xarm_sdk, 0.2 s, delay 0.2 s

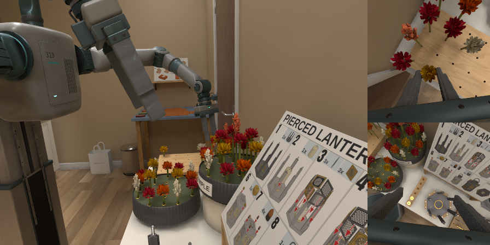R 515 -390 417, 34 16 -93, 43 -90 0, 128. L 660 314 137, 14 -16 -98, -74 -67 0, 38. Base. Camera 613 -780 475, -8 97 -23, 100 7 -5
right.set_servo_cartesian([514.8, -390.0, 417.4, 179.9, -22.2, 25.7])
right.set_gripper_position(850)
left.set_servo_cartesian([660.3, 314.5, 137.0, 180.0, -12.2, -47.7])
left.set_gripper_position(254)
base.move(0.0, 0.0, 0.0)

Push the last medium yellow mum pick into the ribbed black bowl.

right.set_servo_cartesian([514.8, -389.8, 417.4, 179.9, -22.3, 25.7])
left.set_servo_cartesian([656.8, 306.4, 214.1, 179.9, -12.2, -47.7])
left.set_gripper_position(214)
base.move(0.1, 0.1, 0.0)
